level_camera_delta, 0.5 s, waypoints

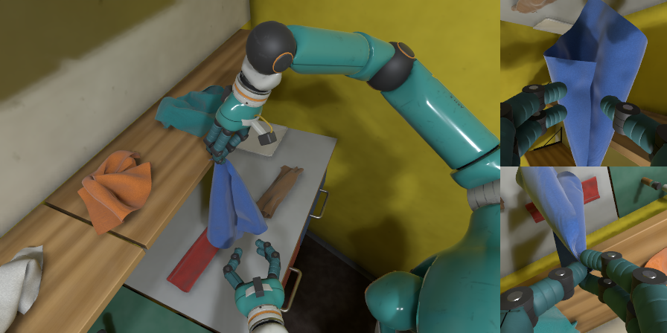R -87 399 434, -44 90 5, -65 -28 -70, 0, tips 0 -6 145, 12 5 146, -12 2 145. L -44 583 317, -18 26 95, -98 -1 -19, 30, tips 0 24 145, 12 -23 147, -12 -23 147. Base. Camera 1659, -5 71 70, 100 7 0

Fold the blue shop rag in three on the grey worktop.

R508503507497538495500t500513493i500489495m500491495 L501502500500500500499t500500500i500499500m500500500 B500500500
